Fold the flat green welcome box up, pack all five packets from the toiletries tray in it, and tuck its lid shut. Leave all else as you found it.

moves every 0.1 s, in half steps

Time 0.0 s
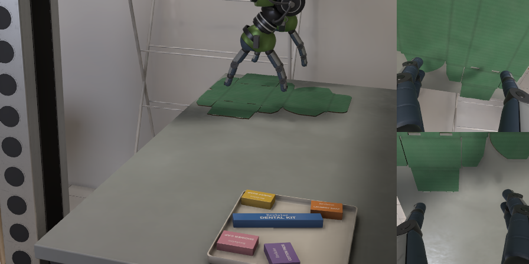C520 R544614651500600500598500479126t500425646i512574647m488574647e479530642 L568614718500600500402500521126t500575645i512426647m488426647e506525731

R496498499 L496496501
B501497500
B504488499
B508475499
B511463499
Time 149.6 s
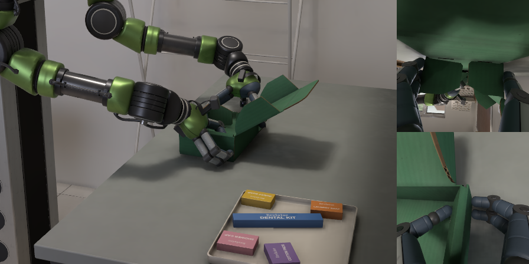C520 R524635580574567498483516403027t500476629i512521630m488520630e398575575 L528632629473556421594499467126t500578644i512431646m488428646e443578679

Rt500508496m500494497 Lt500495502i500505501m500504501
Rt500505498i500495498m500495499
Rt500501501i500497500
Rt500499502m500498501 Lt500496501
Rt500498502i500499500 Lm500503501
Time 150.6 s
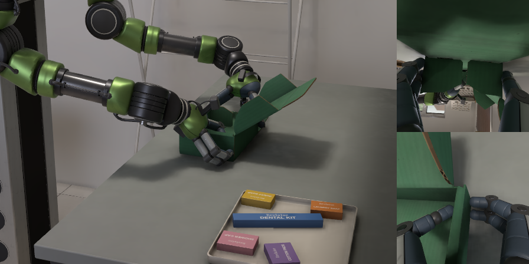C520 R524635580574567498483516403022t500479629i512518630m488517630e398575575 L528632630473556421594499467126t500576645i512431646m488430647e443578679

Li500512503m500507502
hold
Lt500490503i500511502m500506501
Ri500500499 Lt500491503m500505501
hold
R498502501498502499500 Lt500490504i500512503m500506502
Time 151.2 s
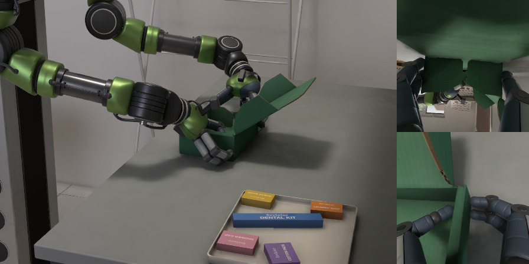C520 R524635580574567498483516403023t500478629i512519630m488517630e398575575 L528632630474556421595499467126t500576645i512432645m488431647e443578679

R497502503492506498500 Lt500489504
R497502503489512497500 Lm500507502
R497502503485516494500
R497500503487514494500i500499500
R497500503491510495500
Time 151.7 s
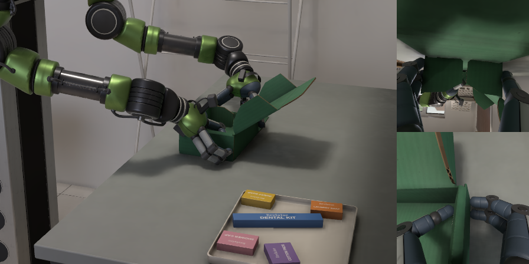C520 R524635580575565487476509403023t500478629i512519630m488518631e396575573 L528632630473556422594499467126t500575645i512432646m488431647e443578679

hold
hold
hold
Lt500491503i500511502m500506502
Lt500496501i500504501m500502501
Lt500501500i500499500m500499500
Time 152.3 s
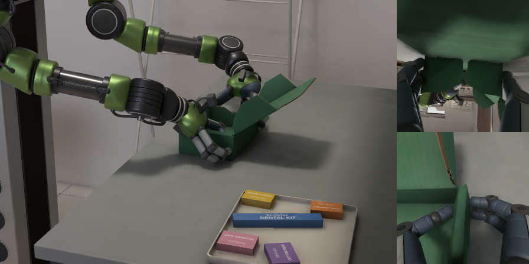C520 R524635580575564487475509404023t500478629i512518630m488518631e395575572 L528632630473556422594499467126t500576644i512431645m488430647e444578679

hold
Lt500499501
Li500506502m500502501
Lt500492503i500509502m500505501
Lt500491503m500506502
Rm500499499 Lt500493502i500506501m500504501
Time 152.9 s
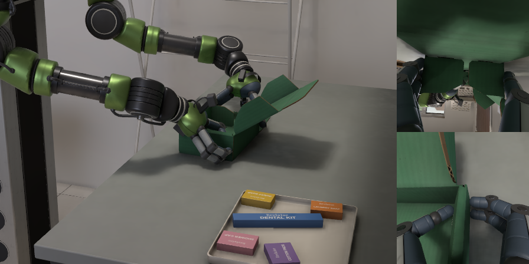C520 R524635580575564486475509404023t500478629i512518630m488518631e395575572 L528632630473556421595499467126t500578644i512432646m488431647e443578679

R498502501t500506497i500496499m500496498 Lt500493503i500506502
R496502501t500512494i500492497m500492496 Lt500489504i500509502m500506502
R494502500498506499500t500516490i500488494m500488493 Lt500488505i500510503m500508502
Rt500512493m500488494 Lt500488505
R493502502499506498500t500508497i500487494m500486494 Li500511502
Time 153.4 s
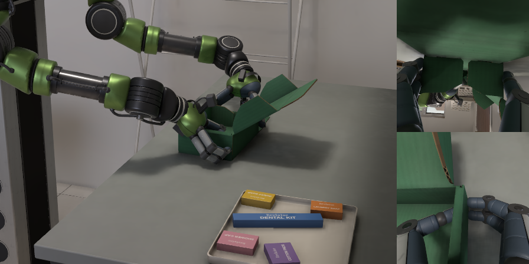C520 R524635580575565484473508404007t500490623i512514629m488513629e395574572 L528632630473556421595499467126t500577644i512431646m488431647e443578679

Rt500505499 Lt500493503i500509502m500506502
Rt500506499i500487494m500487494 Lt500491503i500511502m500507502
Rt500507498i500487493m500486493 Lt500491503
Rt500508497i500487493 Lt500492503i500510503m500506502
R497502503m500486492
Ri500487492 Lt500494502i500507502m500504501
Lt500496502i500506502m500503501
Lt500497501i500505501m500502501
L497500497500500500500t500498501
Lt500495503i500507502m500504502
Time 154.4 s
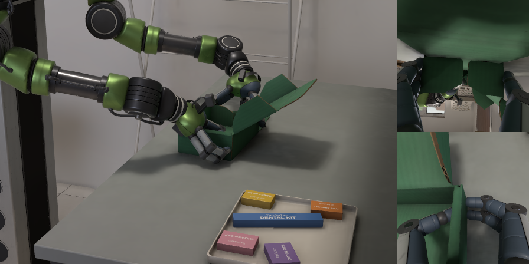C520 R523635579575564483471508405005t500489626i512512630m488512630e394574572 L528632630473556422594499467126t500578644i512431646m488430647e443578679

Lt500491504i500510503m500508503
Rt500507497i500486491 L497500497t500488505i500512503m500509503
Lt500491503i500509502m500507502
Lt500497502i500504501m500502501
Lt500501500i500499500m500499500
Lt500502499i500498500m500498500
Lt500503498i500497500m500497500
Lt500504497i500496500m500496499
Rt500507498i500487490m500486491
